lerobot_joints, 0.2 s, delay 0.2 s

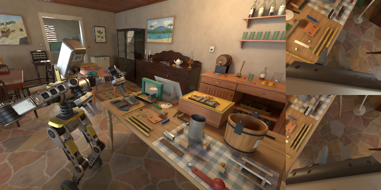R joints 109 58 -80 128 -94 87 58, 421 -178 319, 53 12 -84, 22 -98 0, 37. L joints 84 53 -50 128 -101 103 55, 420 187 320, 53 -11 -84, -21 -98 0, 35. Torso joints 383. Base. Camera 932 -720 729, -32 86 -39, 93 36 2
{"right_j1.pos": 109.3, "right_j2.pos": 57.7, "right_j3.pos": -80.2, "right_j4.pos": 127.5, "right_j5.pos": -93.9, "right_j6.pos": 87.0, "right_j7.pos": 58.4, "right_grip.pos": 34, "left_j1.pos": 83.8, "left_j2.pos": 52.9, "left_j3.pos": -50.3, "left_j4.pos": 127.8, "left_j5.pos": -101.0, "left_j6.pos": 103.0, "left_j7.pos": 55.3, "left_grip.pos": 32, "t1.pos": 383.3, "forward.pos": 0.0, "left.pos": 0.0, "turn_left.pos": 0.0}

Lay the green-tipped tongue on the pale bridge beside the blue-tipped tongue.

{"right_j1.pos": 109.4, "right_j2.pos": 57.8, "right_j3.pos": -80.1, "right_j4.pos": 127.7, "right_j5.pos": -93.8, "right_j6.pos": 87.0, "right_j7.pos": 58.4, "right_grip.pos": 34, "left_j1.pos": 83.8, "left_j2.pos": 53.0, "left_j3.pos": -50.2, "left_j4.pos": 128.0, "left_j5.pos": -101.0, "left_j6.pos": 103.0, "left_j7.pos": 55.5, "left_grip.pos": 32, "t1.pos": 383.3, "forward.pos": 38.3, "left.pos": 1.2, "turn_left.pos": 4.0}
